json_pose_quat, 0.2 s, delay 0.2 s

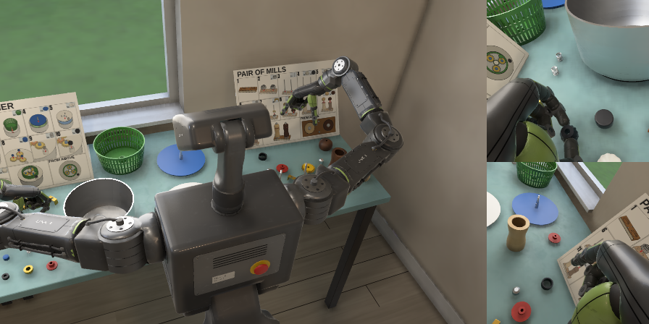R 481 -417 220, -19 18 -97, 71 71 -1, 72, tips 15 -12 123, 16 106 124, 6 44 74, -10 40 66, -21 39 59. L 462 449 23, -33 -19 -92, -51 86 1, 7, tips 18 -30 107, 18 -62 108, 6 -44 66, -10 -41 59, -22 -41 54. Base. Camera -544 219 1079, 68 -30 -67, -35 -94 6
{"right": {"position": [0.481, -0.417, 0.220], "rotation": [0.121, -0.379, -0.916, -0.047], "gripper": 0.072, "thumb": [0.015, -0.012, 0.123], "index": [0.016, 0.106, 0.124], "middle": [0.006, 0.044, 0.074], "ring": [-0.010, 0.040, 0.066], "little": [-0.021, 0.039, 0.059]}, "left": {"position": [0.462, 0.449, 0.023], "rotation": [0.189, 0.259, -0.946, 0.047], "gripper": 0.007, "thumb": [0.018, -0.030, 0.107], "index": [0.018, -0.062, 0.108], "middle": [0.006, -0.044, 0.066], "ring": [-0.010, -0.041, 0.059], "little": [-0.022, -0.041, 0.054]}, "base": [0.000, 0.000, 0.000]}

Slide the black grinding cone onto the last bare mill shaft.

{"right": {"position": [0.480, -0.418, 0.220], "index": [0.015, 0.105, 0.124], "middle": [0.006, 0.043, 0.074], "ring": [-0.010, 0.040, 0.065], "little": [-0.021, 0.039, 0.060]}, "left": {"position": [0.462, 0.449, 0.122], "rotation": [0.190, 0.259, -0.946, 0.048], "gripper": 0.004, "thumb": [0.017, -0.032, 0.105], "index": [0.019, -0.058, 0.107], "little": [-0.021, -0.041, 0.054]}}
